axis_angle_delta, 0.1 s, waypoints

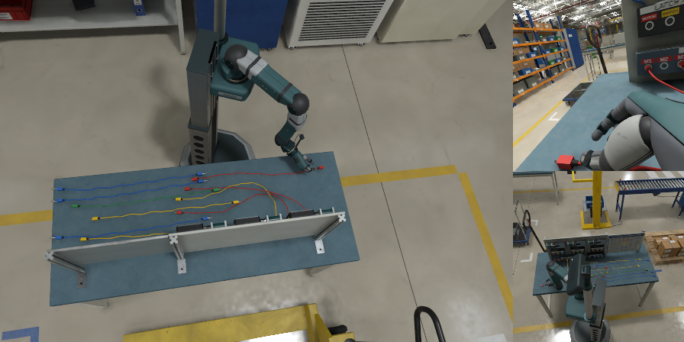R 555 -208 935, 77 22 -60, 30 -95 4, 9, tips 15 30 125, 15 64 126, 6 43 74. Base. Camera 200 -1088 2802, 3 38 -92, 98 19 11

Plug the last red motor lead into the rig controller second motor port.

position: 4.2 1.8 -3.0; rotation: 0.58 0.21 0.79 3.7; gripper: 0.9; thumb: 0.0 0.0 0.0; index: 0.0 0.0 0.0; middle: 0.0 0.0 -0.1
base: 0.0 0.0 0.0
